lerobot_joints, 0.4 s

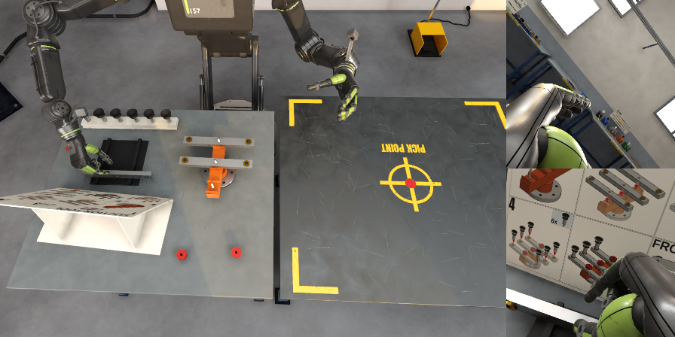R joints 76 64 -103 78 125 -23 -2, 555 -338 89, 1 50 -86, 100 -1 0, 11, tips 15 28 125, 16 66 126, 6 44 75, -10 40 66, -21 39 60. L joints -7 23 35 120 89 -37 39, 456 354 341, 61 -78 13, -76 -62 -17, 96, tips 15 12 123, 21 -106 124, 4 -106 125, -13 -107 122, -28 -104 102. Torso joints 412. Base. Camera 989 200 965, -45 -4 -89, -5 100 -3
{"right_j1.pos": 76.0, "right_j2.pos": 64.3, "right_j3.pos": -102.6, "right_j4.pos": 78.3, "right_j5.pos": 124.5, "right_j6.pos": -23.0, "right_j7.pos": -2.2, "right_grip.pos": 12, "right_thumb_x.pos": 15.0, "right_thumb_y.pos": 28.5, "right_thumb_z.pos": 124.8, "right_index_x.pos": 15.5, "right_index_y.pos": 65.7, "right_index_z.pos": 125.9, "right_middle_x.pos": 6.2, "right_middle_y.pos": 43.8, "right_middle_z.pos": 74.6, "right_ring_x.pos": -10.1, "right_ring_y.pos": 39.9, "right_ring_z.pos": 65.8, "right_little_x.pos": -21.2, "right_little_y.pos": 38.6, "right_little_z.pos": 59.7, "left_j1.pos": -6.5, "left_j2.pos": 23.2, "left_j3.pos": 34.6, "left_j4.pos": 119.8, "left_j5.pos": 89.1, "left_j6.pos": -37.4, "left_j7.pos": 38.7, "left_grip.pos": 100, "left_thumb_x.pos": 15.0, "left_thumb_y.pos": 12.0, "left_thumb_z.pos": 123.1, "left_index_x.pos": 21.1, "left_index_y.pos": -105.7, "left_index_z.pos": 124.2, "left_middle_x.pos": 4.0, "left_middle_y.pos": -106.2, "left_middle_z.pos": 125.3, "left_ring_x.pos": -12.6, "left_ring_y.pos": -106.9, "left_ring_z.pos": 121.5, "left_little_x.pos": -28.1, "left_little_y.pos": -104.4, "left_little_z.pos": 102.2, "t1.pos": 412.4, "forward.pos": 0.0, "left.pos": 0.0, "turn_left.pos": 0.0}

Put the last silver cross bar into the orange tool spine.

{"right_j1.pos": 70.4, "right_j2.pos": 62.1, "right_j3.pos": -99.9, "right_j4.pos": 75.7, "right_j5.pos": 126.8, "right_j6.pos": -20.8, "right_j7.pos": -6.2, "right_grip.pos": 24, "right_thumb_x.pos": 15.0, "right_thumb_y.pos": 20.1, "right_thumb_z.pos": 124.7, "right_index_x.pos": 14.6, "right_index_y.pos": 73.5, "right_index_z.pos": 125.9, "right_middle_x.pos": 5.8, "right_middle_y.pos": 43.1, "right_middle_z.pos": 74.5, "right_ring_x.pos": -10.2, "right_ring_y.pos": 39.9, "right_ring_z.pos": 65.9, "right_little_x.pos": -20.9, "right_little_y.pos": 38.6, "right_little_z.pos": 59.8, "left_j1.pos": -6.5, "left_j2.pos": 23.2, "left_j3.pos": 34.6, "left_j4.pos": 119.8, "left_j5.pos": 89.1, "left_j6.pos": -37.4, "left_j7.pos": 38.7, "left_grip.pos": 100, "left_thumb_x.pos": 15.0, "left_thumb_y.pos": 11.9, "left_thumb_z.pos": 123.1, "left_index_x.pos": 21.1, "left_index_y.pos": -105.6, "left_index_z.pos": 124.2, "left_middle_x.pos": 4.0, "left_middle_y.pos": -106.2, "left_middle_z.pos": 125.3, "left_ring_x.pos": -12.6, "left_ring_y.pos": -106.9, "left_ring_z.pos": 121.5, "left_little_x.pos": -28.2, "left_little_y.pos": -104.4, "left_little_z.pos": 102.2, "t1.pos": 412.4, "forward.pos": 0.1, "left.pos": 0.1, "turn_left.pos": 0.0}
